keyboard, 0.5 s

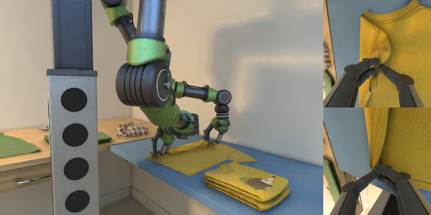R -20 301 885, -37 84 40, 57 54 -62, 0, tips 0 -6 146, 12 6 146, -12 6 146. L 242 292 1038, -37 84 40, 57 54 -61, 0, tips 0 8 145, 12 -5 147, -12 -5 146. Base. Camera 1133, 0 12 99, 100 -2 0

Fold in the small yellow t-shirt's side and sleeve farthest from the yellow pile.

R> a1 L> f1 w1
